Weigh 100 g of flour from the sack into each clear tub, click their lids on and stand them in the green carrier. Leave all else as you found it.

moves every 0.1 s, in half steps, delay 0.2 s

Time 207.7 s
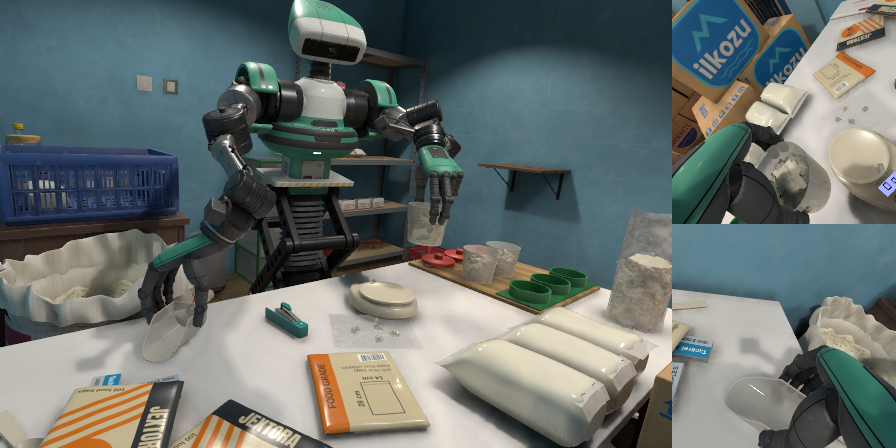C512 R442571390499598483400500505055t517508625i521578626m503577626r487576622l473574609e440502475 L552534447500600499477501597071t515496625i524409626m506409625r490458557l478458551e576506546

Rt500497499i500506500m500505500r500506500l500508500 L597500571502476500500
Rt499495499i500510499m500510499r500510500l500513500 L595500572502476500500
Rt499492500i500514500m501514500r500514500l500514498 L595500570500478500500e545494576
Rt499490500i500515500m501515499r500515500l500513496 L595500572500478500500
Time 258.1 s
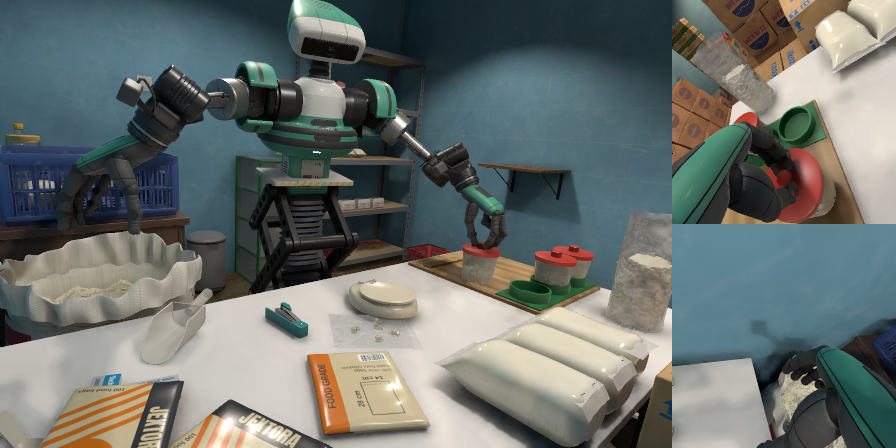C512 R417536389499598483400500506085t515497624i521597626m504597626r487598622l473594607e413488476 L591556477501600499423501564012t516465623i523440625m505436625r490457556l478458551e587521576

L500530502
hold
hold
L500526500
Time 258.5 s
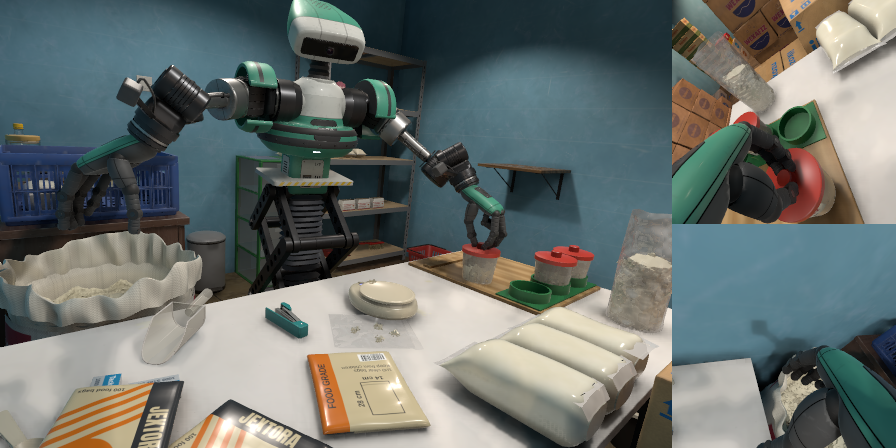C512 R417536389499598483400500505085t515497624i521597626m504597626r487598622l473594607e413488476 L591556477501600499423502564012t516465623i524440624m506436624r490457556l478458551e587522576

L500520500
L500506500
L500492500
L500468500
L502446498t501483494i498507498m499510496
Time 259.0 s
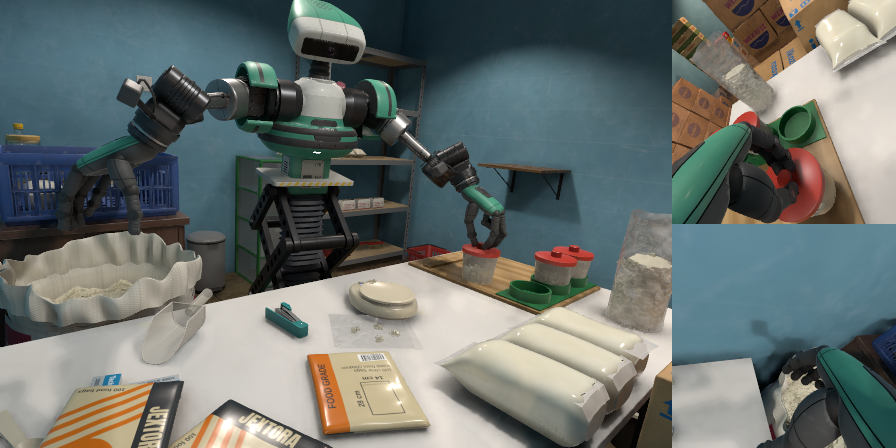C512 R417536389499599483400500506085t515497624i521597626m504597626r487598622l473594607e413489476 L591556477501600500423501564012t516465623i524440624m506436625r490457556l478458551e587522576

L510442490t501486495i498505498m499510496
L521454475t500488496m500509496e506476472
L535478456t501485495i499507498m500510496e500476461
L546496439t501482493i499508497m500511495
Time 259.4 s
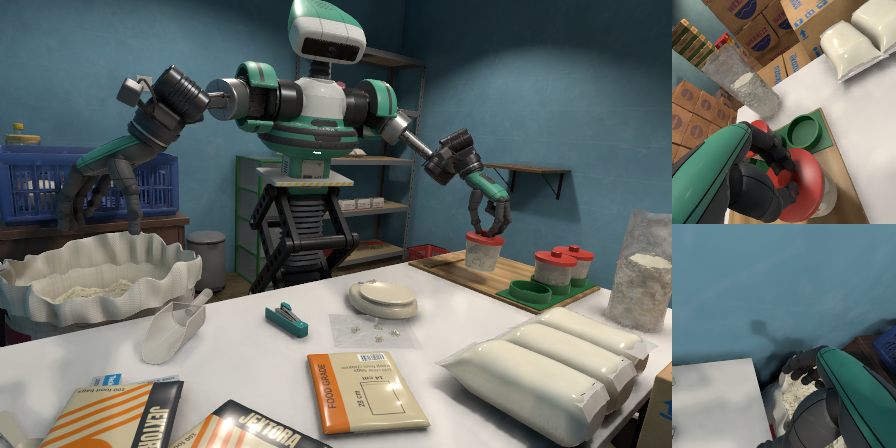C512 R417536389499599483400500506085t515497624i521597626m504597626r487598622l473594607e413488476 L593547476500600500423500564013t516465623i523439625m505436625r490457556l478458551e588519574

L551504434t501480492i499509497m500512495
L551504434
L548504437
L545504441
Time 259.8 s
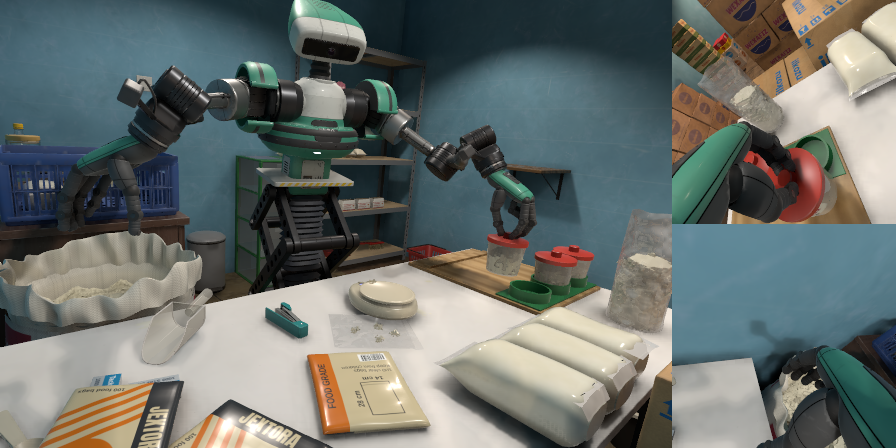C512 R417536389499599483400500506085t515497624i521597626m504597626r487598622l473594607e412489476 L602546464500600501423499564012t516465623i524440624m506436625r490457556l478458551e587515565

L535504456
L524502470
L511500485
hold
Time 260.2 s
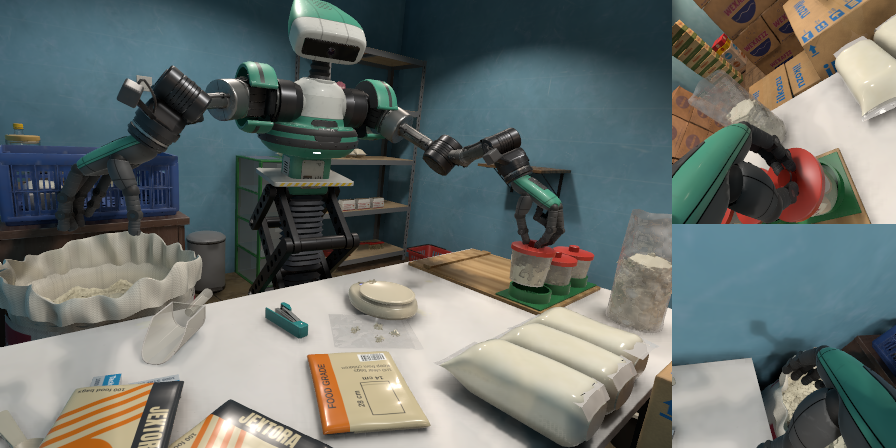C512 R417536389499599483400500506085t515497624i521597626m504597626r487598622l473594607e412489476 L611547453500600501423499564012t516465623i524440624m506436625r490457556l478458551e582509554

hold
hold
hold
hold
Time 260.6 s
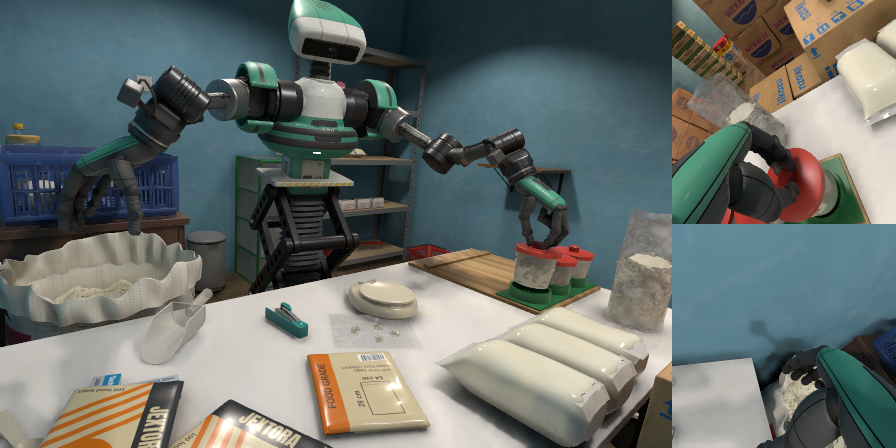C512 R417536389499599483400500506085t515497624i521597626m504597626r487598622l473594607e412489476 L611547452500600500423500564012t516465623i524440624m506436625r490457556l478458551e581508552

hold
hold
hold
L502502502
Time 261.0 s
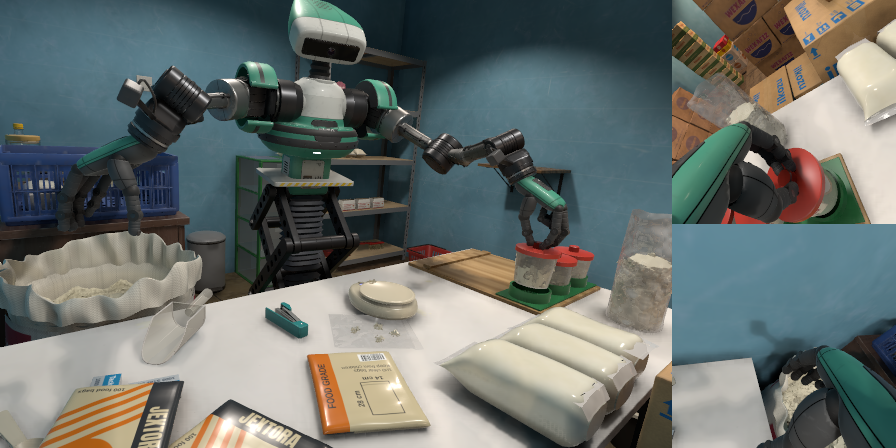C512 R417536389499599483400500506085t515497624i521597626m504597626r487598622l473594607e412489476 L611547452500600500423500564012t516465623i524440624m506436625r490457556l478458551e581508552

L504504501
L502508502
L500508500
L500510500
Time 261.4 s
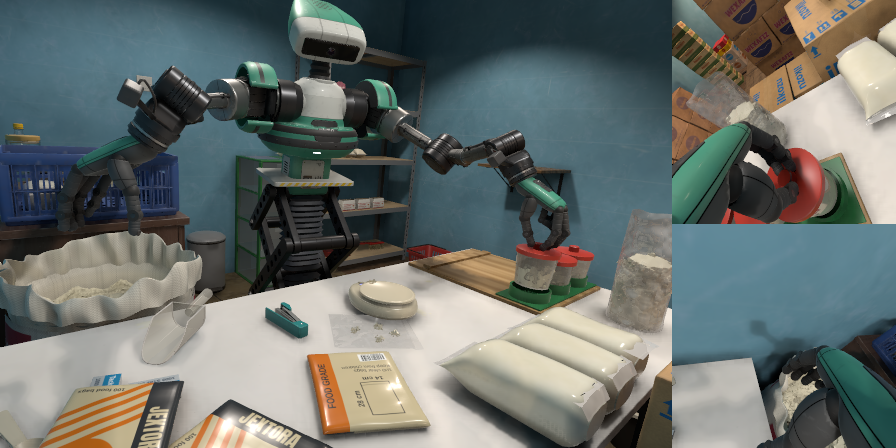C512 R417536389499599483400500506085t515497624i521597626m504597626r487598622l473594607e412489476 L612547452500600500423500564012t516465623i524440624m506436625r490457556l478458551e581508552

L500510500
L500512502
L498510502
L500510502
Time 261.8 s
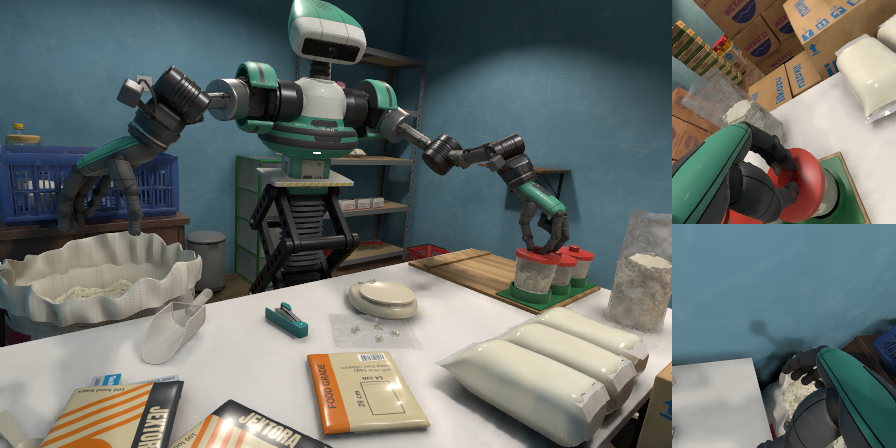C512 R417536389499599483400500506085t515497624i521597626m504597626r487598622l473594607e412489476 L612550452500600500423500564012t516465623i524440624m506436625r490457556l478458551e581509552

L500510500
L500510500
L498508500
L498508500
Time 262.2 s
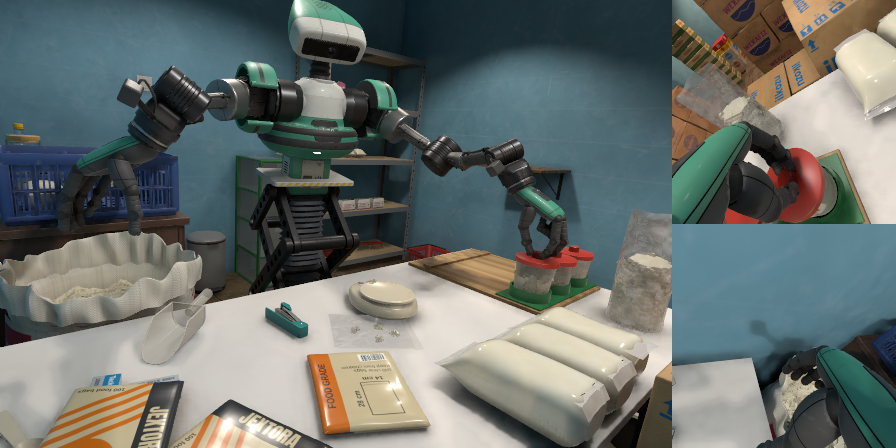C512 R417536389499599483400500506085t515497624i521597626m504597626r487598622l473594607e412489476 L612552452500600500423500564012t516465623i524440624m506436625r490457556l478458551e580510553

L498508500
L500508500
L500506500
L500506502
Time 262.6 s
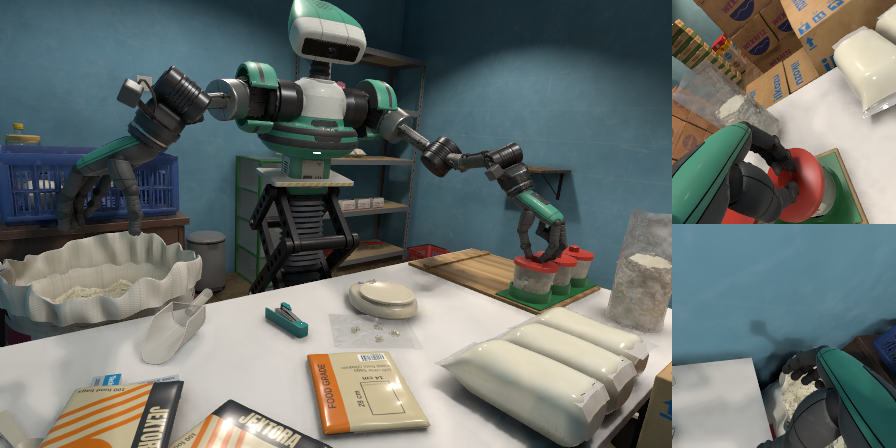C512 R417536389499599483400500506085t515497624i521597626m504597626r487598622l473594607e412489476 L612554452500600500423500564012t516465623i524440624m506436625r490457556l478458551e580511553

L500498502
hold
L502498500
hold
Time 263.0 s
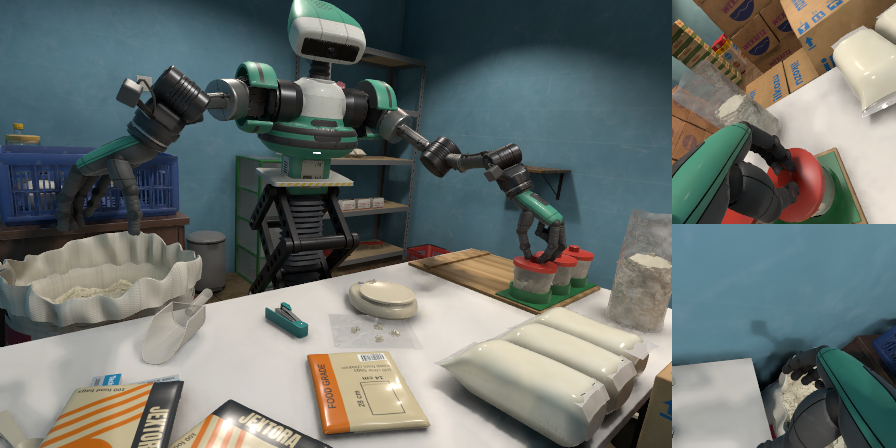C512 R417536389499599483400500506085t515497624i521597626m504597626r487598622l473594607e412489476 L612554452500600500423500564012t516465623i524440624m506436625r490457556l478458551e580511553

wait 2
Lt500490497i499504499m500507498
Lt500499500i500501500m500501500
Lt500501500i500499500m500499500
Lt500501500i500498500m500498500
Lt500501500i500498500m500498500
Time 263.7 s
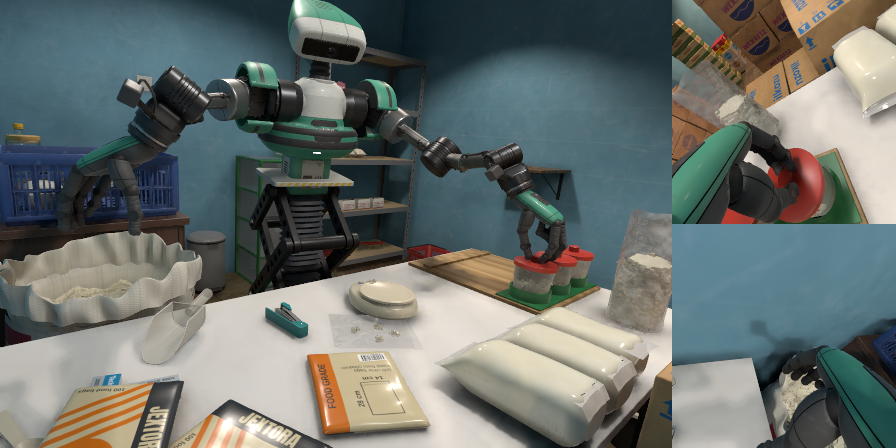C512 R417536389499599483400500506085t515497624i521597626m504597626r487598622l473594607e413489476 L612554452500600500423500564015t516467623i524439625m506435625r490457556l478458551e580511553

Lt500502500i500498500m500498500
hold
Lm500501500
L500494502t499506500i500495500m500497500r500501502l500501501
L500480502t499514500i500488501m500491500r500502504l500501504
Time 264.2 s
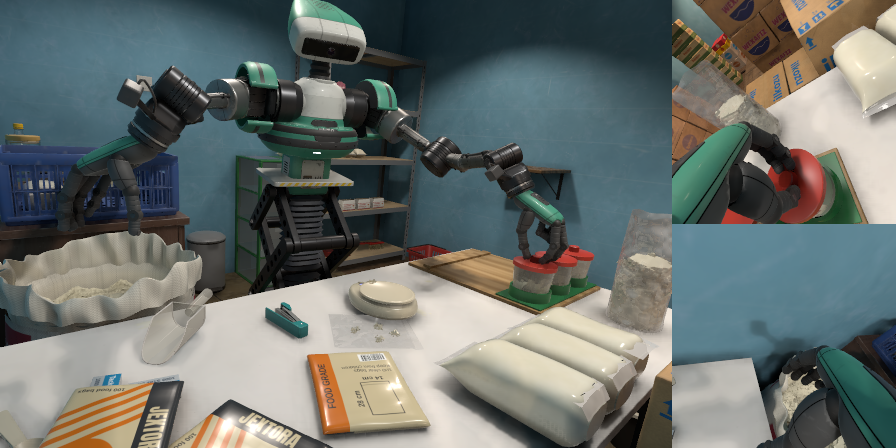C512 R417536389499599483400500506085t515497624i521597626m504597626r487598622l473594607e412489476 L612554452500600500423500564020t516470624i524436625m506432625r490457556l478458551e580511553

L501462504t499516501i500486501m500488500r500503505l501502506
L500442510t500510501m500492500r500501506
L500434531r500501504l500500502
L500434557t500501500r500500504l500500502
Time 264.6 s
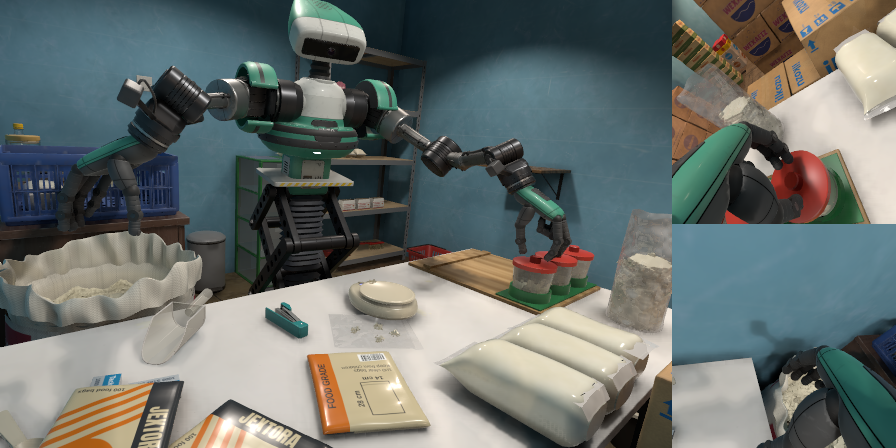C512 R417536389499599483400500506085t515497624i521597626m504597626r487598622l473594607e413489476 L612551453500600500423500564042t515482624i524426626m506424625r490459560l478460554e581510553

L499442580r500500502
L501444590r500500502l501501502
L501444590
L499444590l500500501e539492569
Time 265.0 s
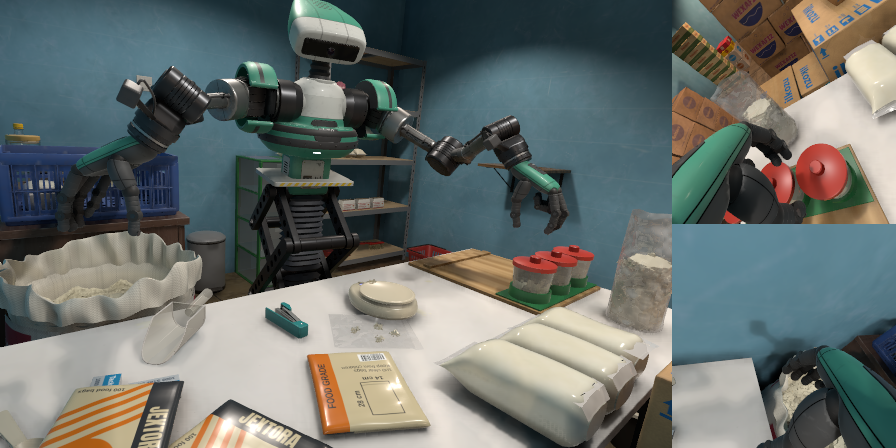C512 R417536389499599483400500506085t515497624i521597626m504597626r487598622l473594607e413489476 L612538462501600499423501564049t515486624i524421626m506421625r490460565l478461558e587510561

L498446588
L500448584
L498456568
L500470549
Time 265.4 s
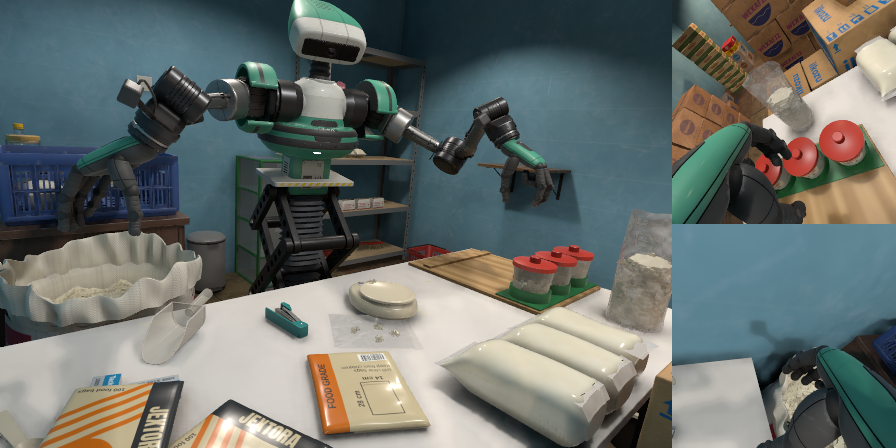C512 R417536389499599483400500505085t515497624i521597626m504597626r487598622l473594607e412489476 L611526481501600499423501564049t515486624i524421626m506421625r490460566l478461559e595510576

L500484527
L501494512502500502500
hold
hold
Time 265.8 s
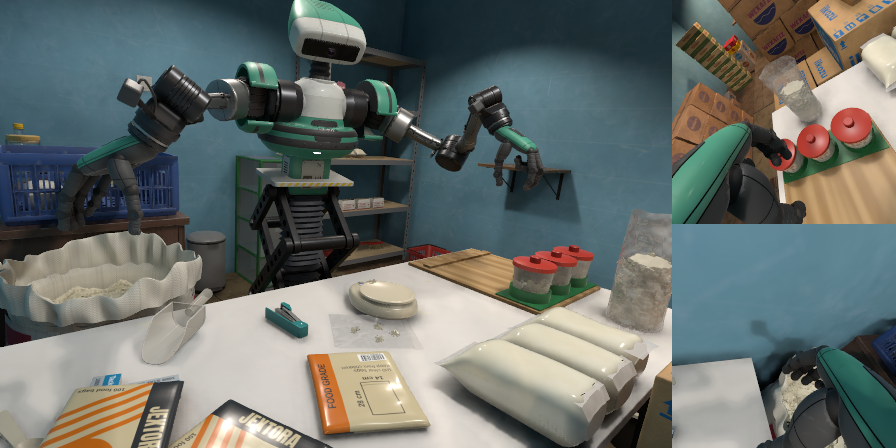C512 R417536389499599483400500506085t515497624i521597626m504597626r487598622l473594607e412489476 L611520491501600499423501564049t515486624i524421626m506421625r490460566l478461559e598508584

hold
hold
hold
hold
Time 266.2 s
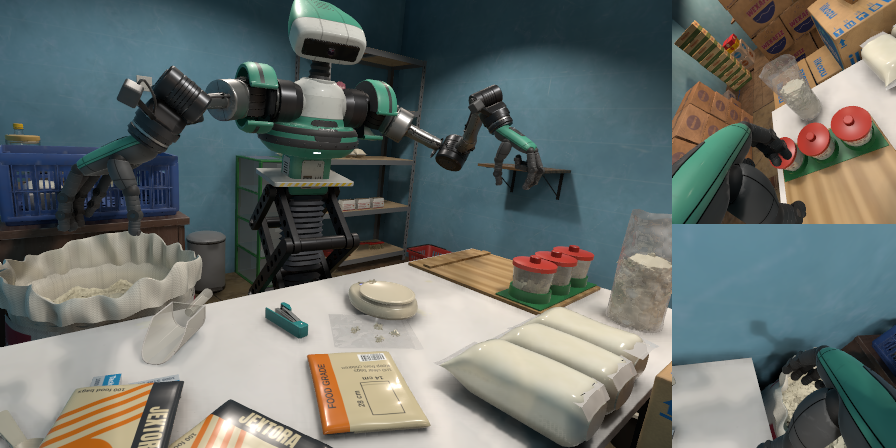C512 R417536389499599483400500506085t515497624i521597626m504597626r487598622l473594607e412489476 L611519492500600500423500564049t515486624i524421626m506421625r490460566l478461559e598508584

hold
hold
hold
hold
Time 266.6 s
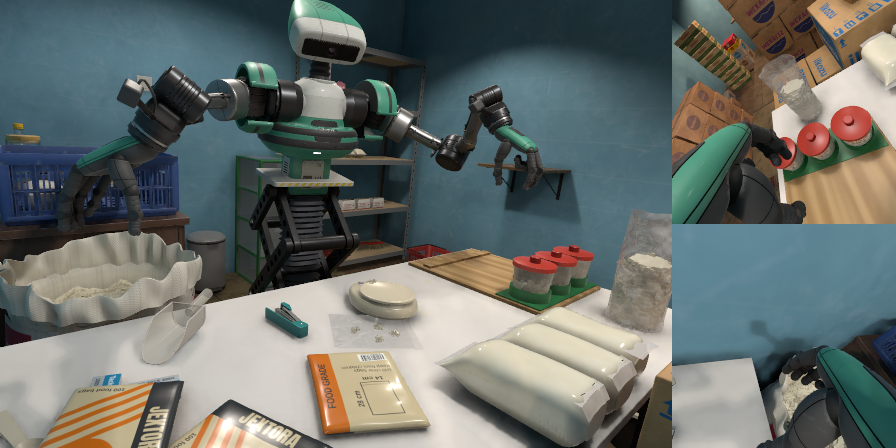C512 R417536389499599483400500506085t515497624i521597626m504597626r487598622l473594607e412489476 L611519492500600500423500564049t515486624i524421626m506421625r490460566l478461559e598508584

hold
hold
hold
hold
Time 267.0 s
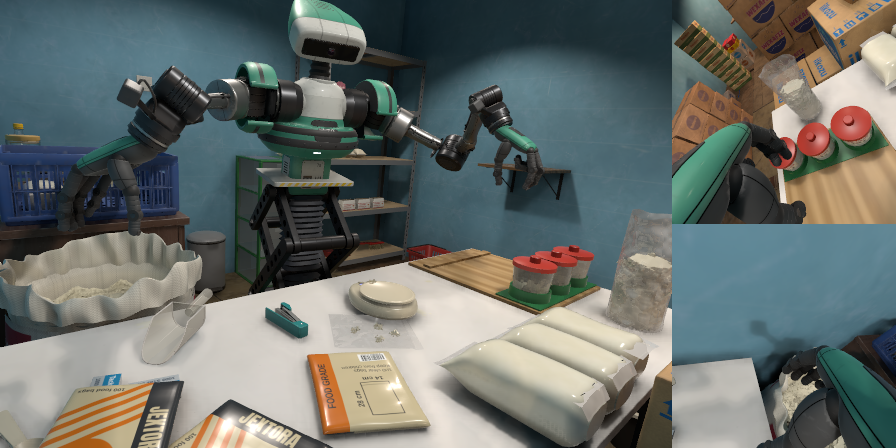C512 R417536389499599483400500506085t515497624i521597626m504597626r487598622l473594607e412489476 L611519492500600500423500564049t515486624i524421626m506421625r490460566l478461559e598508584

done
